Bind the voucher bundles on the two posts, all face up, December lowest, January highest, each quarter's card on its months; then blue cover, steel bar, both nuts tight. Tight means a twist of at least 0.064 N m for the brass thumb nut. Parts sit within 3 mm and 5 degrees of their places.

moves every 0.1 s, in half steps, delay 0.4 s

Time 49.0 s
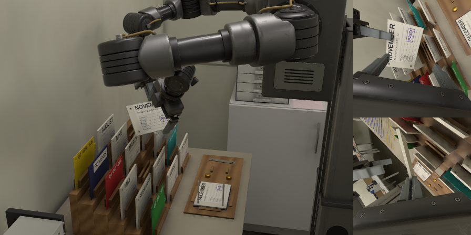C521 R484625598535573441460568561005e511554673 L486624575468576557539565435110e477558481

L503500498
hold
R500500500499500498500
L497508507
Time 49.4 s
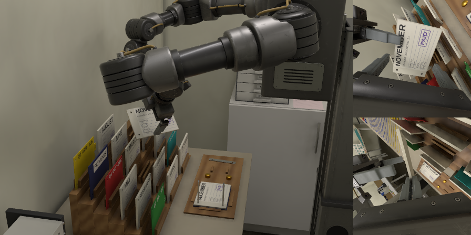C521 R485626594534568436468573561005e512558674 L481627580468573560535568435110e479564479

L494520516503496498500
R500498500 L492526520
L492522516502498499500
L495514511
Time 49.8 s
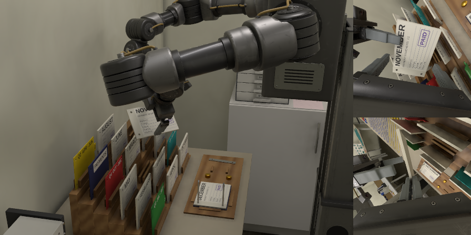C521 R486626594535568436468573560005e512558674 L481627579468573560535568436110e479565479

L499510508
L499506506
hold
hold
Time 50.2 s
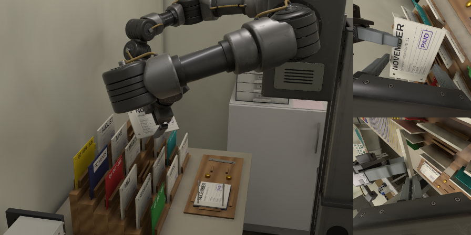C521 R485625594535568435469573560005e512558674 L480632583468573561537569437110e480570481

L500498500500500500486
hold
hold
hold
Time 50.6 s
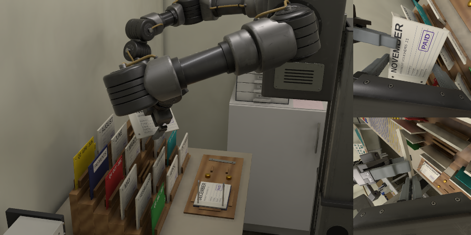C521 R485625594535568435469573560005e512558674 L479633584468573561537569437110e480571482

hold
hold
R500500500500500500524
hold
hold
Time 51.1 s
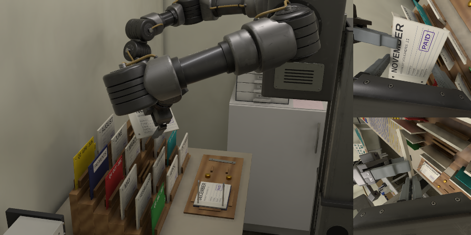C521 R485626594535568435469573560005e512558674 L479633584468573561537569437104e480571482

hold
hold
hold
R497490510 L506504498499498498500
R489472525 L517512496495492493500
